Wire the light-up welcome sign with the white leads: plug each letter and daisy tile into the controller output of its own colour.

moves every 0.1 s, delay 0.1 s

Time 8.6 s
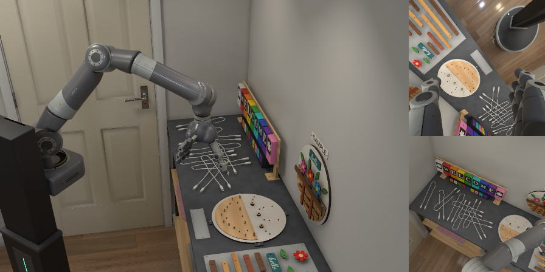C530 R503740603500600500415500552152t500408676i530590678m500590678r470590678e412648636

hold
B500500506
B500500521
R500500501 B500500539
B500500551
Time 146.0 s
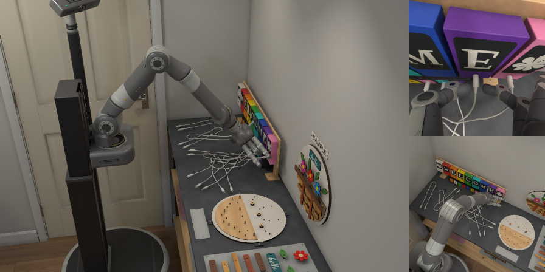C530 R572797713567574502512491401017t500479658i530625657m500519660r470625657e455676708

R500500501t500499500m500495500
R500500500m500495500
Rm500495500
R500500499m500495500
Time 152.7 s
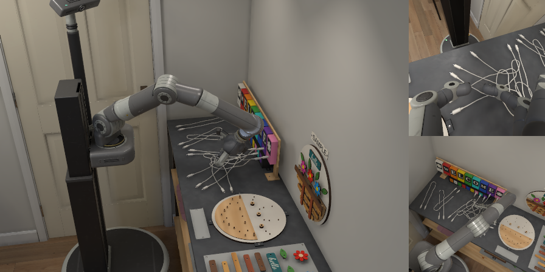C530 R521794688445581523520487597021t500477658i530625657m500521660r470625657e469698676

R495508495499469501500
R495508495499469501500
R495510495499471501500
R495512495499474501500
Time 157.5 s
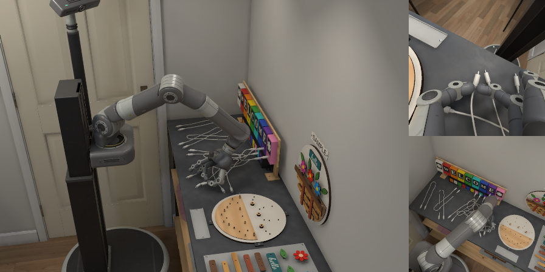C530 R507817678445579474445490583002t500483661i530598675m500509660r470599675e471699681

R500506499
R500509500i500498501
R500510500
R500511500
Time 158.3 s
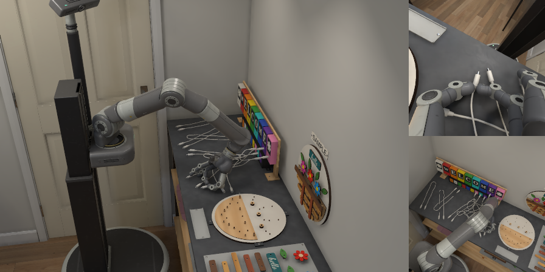C530 R508823677444579476445486582002t500483661i530595676m500509660r470600674e473703678

Rt500522484m500473481r500495502
Rt500524482m500470478r500494503
Rt500522484i500502499m500473481r500496502
Rt500512489i500513493m500486490r500507496
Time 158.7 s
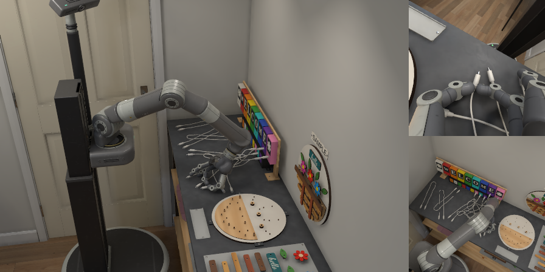C530 R508823677444580477445484582002t500483661i530595676m500508659r470600673e473704677

Rt500500495i500517491m500504498r500510494
R499505502t500493498i500522487m500512501r500515490
Rt500493499i500518487m500514502r500513491
Rt500494499i500513490r500512491
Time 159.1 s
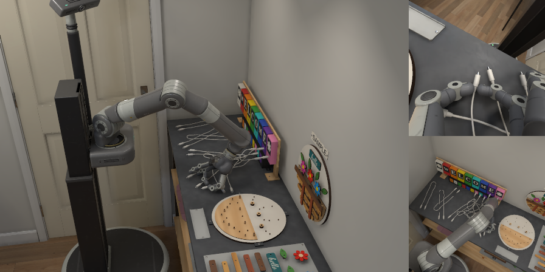C530 R507824677444579476445486582006t500482658i530612667m500512658r470612666e473704678

Rt500496500m500504501r500510492
Rt500497500r500508493
Rt500498500m500499500r500503498
hold
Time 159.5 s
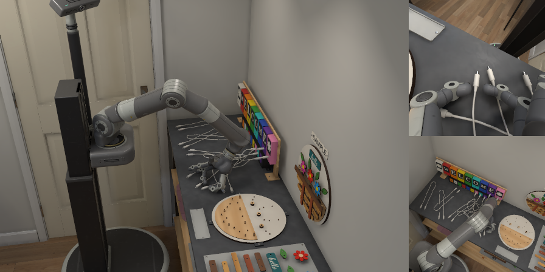C530 R507825678445579474445489583022t500477657i530625657m500522660r470625656e474704679

Rr500498502
Rt500501501
hold
hold
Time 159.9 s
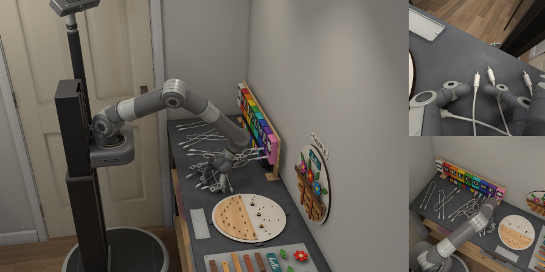C530 R507825677445579474445490583022t500476658i530625657m500521660r470625657e474704679

R499501499500506500500
R498502498500510500500
R498502498500507500500
hold
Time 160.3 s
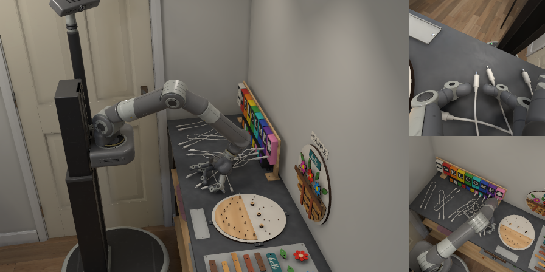C530 R507825677443579478453490587020t500478657i530625657m500521660r470625657e473705677

hold
Rt500503501m500496500
Rm500495500
Rt500504501m500495500
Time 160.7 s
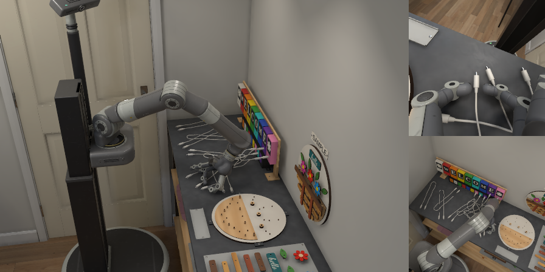C530 R507825677443579479453490588019t500478657i530625657m500520660r470625657e473705677

Rt500504500m500495500
Rm500495500
Rt500503500m500495500
Rt500503500m500495500
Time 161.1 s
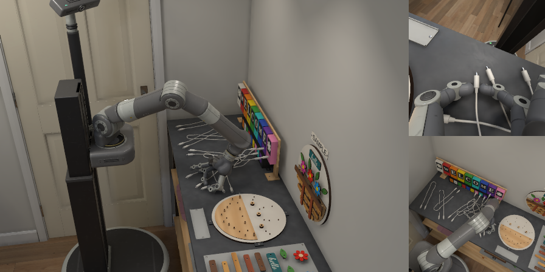C530 R507825677443579479454490588007t500483658i530625657m500513660r470625657e473705677

Rt500504500m500495499
Rt500502499m500494497r500499501
Rt500503498i500498502r500497503
R500500500i500497503m500493496r500495504
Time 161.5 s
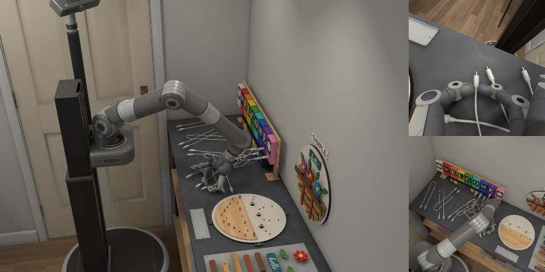C530 R507825677443579479454490588004t500484658i530625657m500511661r470624657e473705677

R500496500t500504498i500496503m500492496
R500492500t500505498i500496503r500496503
R500489500t500505497i500497503m500491495r500494504
R500489500t500506497i500493505m500490495r500493505
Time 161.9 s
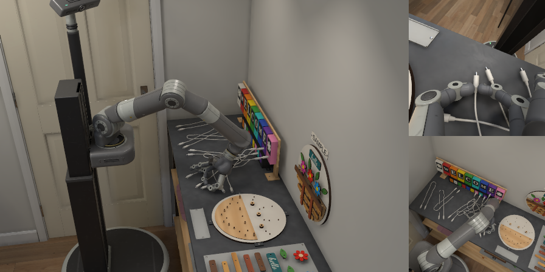C530 R507822677443579479453490588004t500484658i530620661m500511661r470619661e472703678

R500489500i500492506m500489494r500493505
R500489500t500507496i500493505r500494504
R499493500i500492505m500488493r500493504
Rt500508496i500492505m500487493r500493504
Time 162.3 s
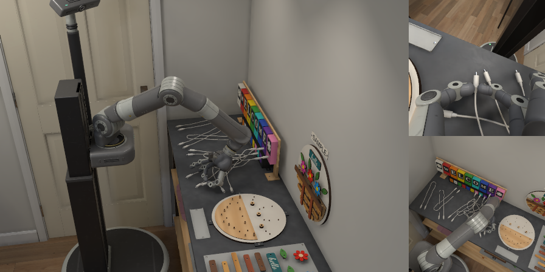C530 R507818677443579479453490588004t500484658i530613666m500511661r470612666e471700678

Rt500508495i500492505m500486492r500494504
Rt500509495i500492504r500495503
R501498502500502500500i500494503m500485491r500495503
R503490510500512500500t500510494i500494503m500484490r500493504
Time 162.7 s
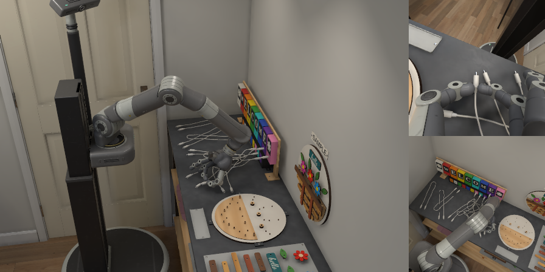C530 R507817677443579479453490588004t500484658i530603672m500511661r470604671e471700678

R504482520500523500500i500495502r500494503
R505481523500527499500t500511494i500496502m500483489r500494503
R505483523501528499500m500482489r500497501
R505486521501528500500t500511493i500501500m500481488r500500501e493498488
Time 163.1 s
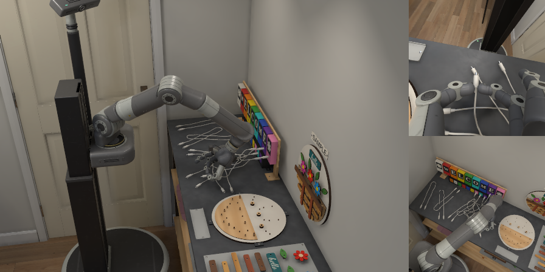C530 R508811685440580496480490597004t500484658i530597675m500511661r470597675e470699677

R505491519501528500500t500512493i500503499r500503499
R505495518500528500500i500504498m500480487r500504498
R505496518500528499500t500513492i500504498m500479486r500504498
R505497518500528499500i500504498r500504498
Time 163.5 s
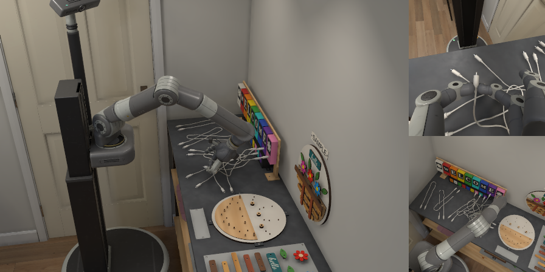C530 R511807694444580521522490597004t500484658i530599674m500511661r470599675e467698673

R505497517501528499500t500514491m500478485
R505497517501528499500
R504497517500528499500m500477484
R504498517500528499500
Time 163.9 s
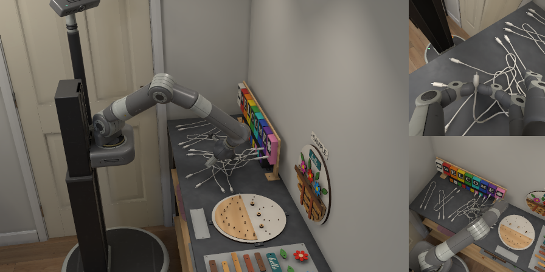C530 R514805703458581542561490579004t500484658i530602673m500511661r470602673e461693670

R504498518500528499500t500515490i500499500m500476483r500499500
R505498518500528499500
R505498519500528499500t500516490i500498501m500474482r500498501
R506499520500528499500
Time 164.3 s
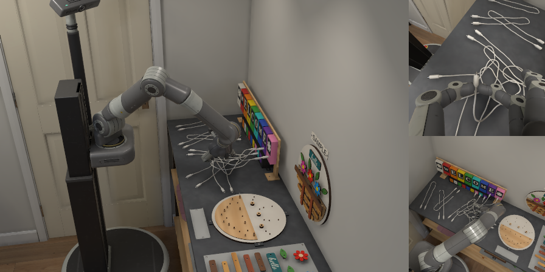C530 R517804712483581556590490542004t500484658i530601673m500511661r470601673e452683671

R508500520499528499500t500517489i500498501m500473481r500498501
R509501521499528499500
R510502522500528499500t500518488i500498501m500472479r500498501
R510502523500528499500
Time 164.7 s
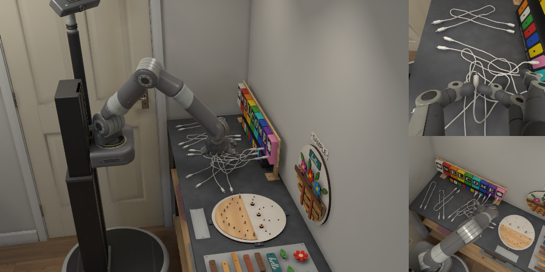C530 R521804720505582558599490506004t500484659i530600674m500511661r470600674e448678675

R510502523499528499500t500519487i500498501m500471478r500498501
R510502523499528500500
R511502523499528500500t500520486i500497501m500470476r500497501
R511502523499528499500
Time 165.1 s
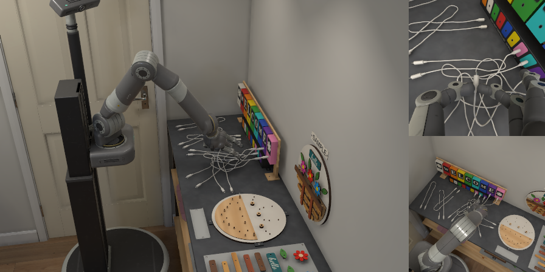C530 R526805730528582550593490464004t500484659i530598675m500511661r470598675e445673682

R511502523499528499500
R512503523499528500500
R514504524499527500500e517512497
R518506524499526500500e524516505
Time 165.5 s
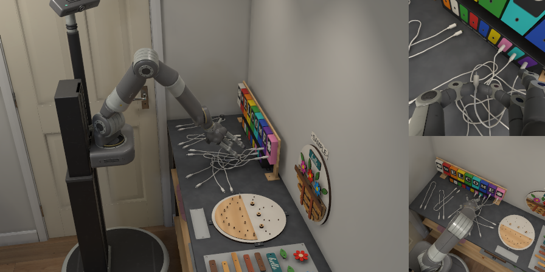C530 R532806740546582533569490428004t500484659i530595675m500511661r470595676e446673685

R523508525499525500500e529518517
R526511525499523500500i500499501r500499501e531520526
R529513523499522500500e531522530
R529513519499518499500e528523528
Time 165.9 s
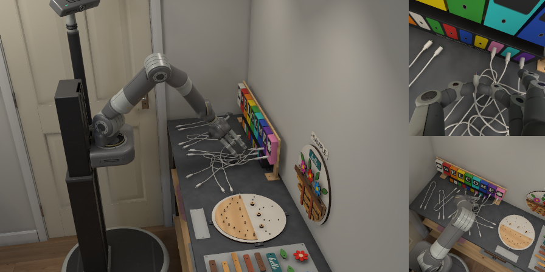C530 R542810750554583513537490408004t500484659i530595676m500511661r470595676e458681692

R528511516499514499500e523522523
R526509511499509500500
R523507508500504500500t500521486m500469476
R513503504500501499500t500520487i500499500m500470478r500499500
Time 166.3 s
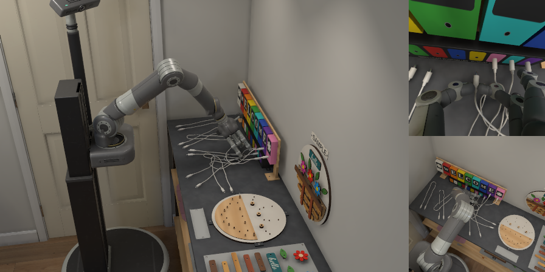C530 R556816757555584499515490402004t500484659i530595676m500511661r470595676e470692702

R504500500t500518488m500473480
R500499500500500499500t500516490i500499500m500475483
Rt500513492i500497501m500479487r500497501
Rt500511493i500498501m500482489r500498501
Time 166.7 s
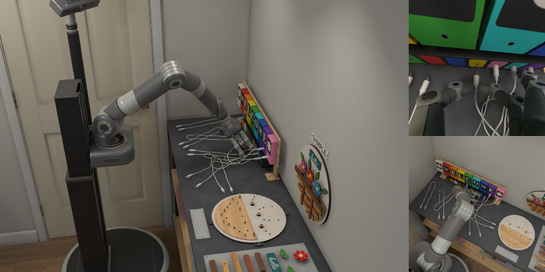C530 R558816758556583499514490402003t500484659i530593677m500511661r470594676e471693703

R500500499i500508497r500509496
Ri500518490r500518490
Ri500518490r500518490
Ri500518489r500518489
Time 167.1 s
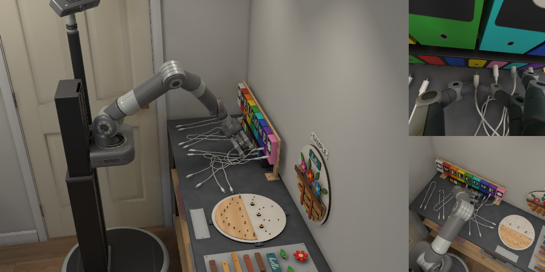C530 R558816758556583499514490402003t500484659i530600674m500511662r470601673e471693703

Ri500515489r500515490
Ri500513490r500513490
Ri500510492r500508493
hold
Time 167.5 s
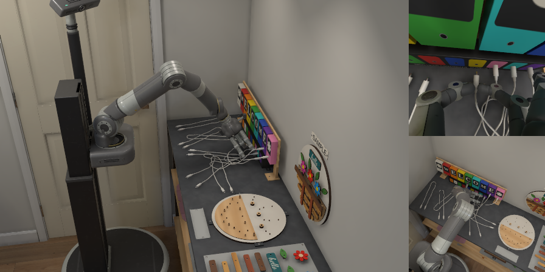C530 R558816758556583499514490402003t500484659i530620660m500511662r470622660e471693703

hold
hold
R507499501
R513499502
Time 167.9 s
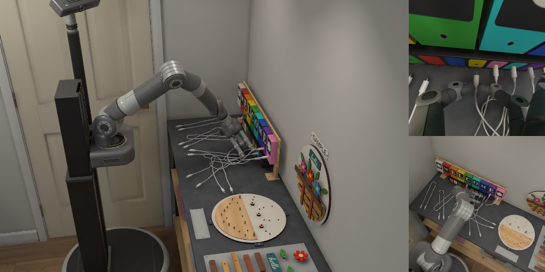C530 R558816758556583499514490402003t500484659i530626655m500511662r470626656e471693703

R511500502
R507499502
R504499502
R504500501
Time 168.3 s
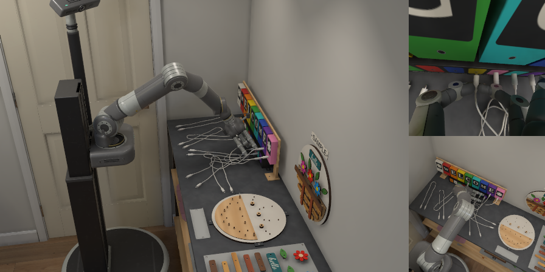C530 R562816758556583499514490402003t500484659i530626655m500511662r470626656e472695703

R505500500
R505499500
hold
R504500499
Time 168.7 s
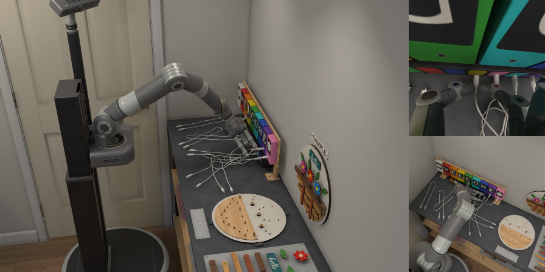C530 R563816759556583499514490402004t500484659i530626655m500511662r470626656e473695703

hold
hold
R502500500t500508495m500486492
Rt500503499m500495498
R501500500t500499500m500501500
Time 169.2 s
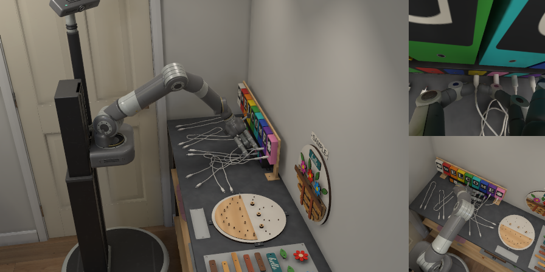C530 R563816759556583499514490402004t500484659i530626655m500511662r470626656e473695703

R501500499499500499500t500498500m500502500
R501502499497499493500t500496500m500504500
R500504500496499488500t500494500m500507500
R499504501496499485500t500493499i500499501m500509499r500499501
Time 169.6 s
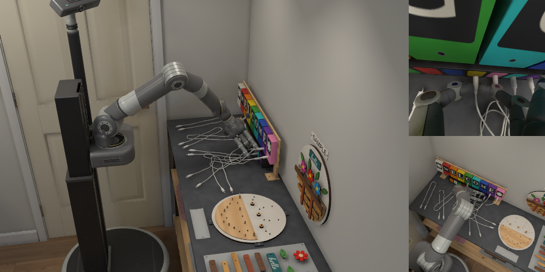C530 R564816758563577497514485402011t500481659i530626655m500515662r470626656e472695707

R500504500495498484500t500496499e505507509
R500504500495498484500m500504499e508512506
R500503500496498485500i500499501
R500502501497499491500
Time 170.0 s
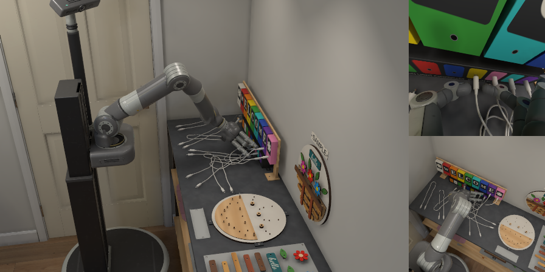C530 R564817758578562494512476404021t500477658i530625656m500521660r470625657e474698710

R500501500499500497500
hold
hold
Rt500505500m500495500
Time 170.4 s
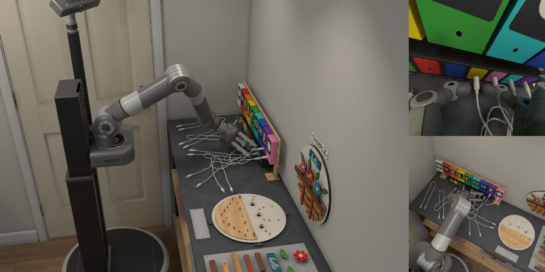C530 R564818758581558494512473404021t500476658i530625657m500521660r470625657e476700711

Rt500506500
Rm500495500
R500500499t500504500m500495500
Rt500503500m500495500
